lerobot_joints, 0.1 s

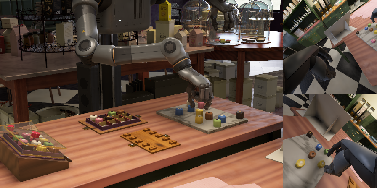R joints 30 32 -29 85 27 -63 26, 683 -221 79, 1 -1 -100, 99 12 1, 19, tips 16 22 123, 26 70 125, 6 44 75, -13 40 66. L joints 66 111 -59 132 -98 56 -131, 452 245 291, 0 0 -100, -100 0 0, 32, tips 17 -23 124, 26 -71 125, 6 -71 124, -15 -72 121. Torso joints 752. Camera 1509 -1360 506, -67 69 -27, 72 70 -1
{"right_j1.pos": 30.3, "right_j2.pos": 32.5, "right_j3.pos": -28.6, "right_j4.pos": 85.3, "right_j5.pos": 26.6, "right_j6.pos": -62.8, "right_j7.pos": 26.1, "right_grip.pos": 19, "right_thumb_x.pos": 16.5, "right_thumb_y.pos": 21.7, "right_thumb_z.pos": 123.1, "right_index_x.pos": 25.6, "right_index_y.pos": 70.2, "right_index_z.pos": 125.0, "right_middle_x.pos": 5.6, "right_middle_y.pos": 43.5, "right_middle_z.pos": 75.1, "right_ring_x.pos": -13.1, "right_ring_y.pos": 40.0, "right_ring_z.pos": 66.4, "left_j1.pos": 65.6, "left_j2.pos": 110.7, "left_j3.pos": -58.6, "left_j4.pos": 132.3, "left_j5.pos": -98.1, "left_j6.pos": 56.2, "left_j7.pos": -131.1, "left_grip.pos": 33, "left_thumb_x.pos": 16.6, "left_thumb_y.pos": -23.0, "left_thumb_z.pos": 123.6, "left_index_x.pos": 25.7, "left_index_y.pos": -71.2, "left_index_z.pos": 124.6, "left_middle_x.pos": 5.6, "left_middle_y.pos": -70.9, "left_middle_z.pos": 124.4, "left_ring_x.pos": -14.8, "left_ring_y.pos": -71.7, "left_ring_z.pos": 121.1, "t1.pos": 752.0}

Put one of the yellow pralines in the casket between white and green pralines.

{"right_j1.pos": 29.7, "right_j2.pos": 32.2, "right_j3.pos": -28.8, "right_j4.pos": 84.7, "right_j5.pos": 25.9, "right_j6.pos": -61.5, "right_j7.pos": 26.3, "right_grip.pos": 19, "right_thumb_x.pos": 16.6, "right_thumb_y.pos": 21.2, "right_thumb_z.pos": 123.1, "right_index_x.pos": 26.0, "right_index_y.pos": 70.2, "right_index_z.pos": 125.0, "right_middle_x.pos": 5.6, "right_middle_y.pos": 43.5, "right_middle_z.pos": 75.2, "right_ring_x.pos": -13.2, "right_ring_y.pos": 40.1, "right_ring_z.pos": 66.0, "left_j1.pos": 65.6, "left_j2.pos": 110.8, "left_j3.pos": -58.6, "left_j4.pos": 132.3, "left_j5.pos": -98.0, "left_j6.pos": 56.1, "left_j7.pos": -131.1, "left_grip.pos": 33, "left_thumb_x.pos": 16.7, "left_thumb_y.pos": -22.7, "left_thumb_z.pos": 123.6, "left_index_x.pos": 25.7, "left_index_y.pos": -71.4, "left_index_z.pos": 124.6, "left_middle_x.pos": 5.6, "left_middle_y.pos": -70.8, "left_middle_z.pos": 124.4, "left_ring_x.pos": -15.1, "left_ring_y.pos": -71.2, "left_ring_z.pos": 121.1, "t1.pos": 752.0}
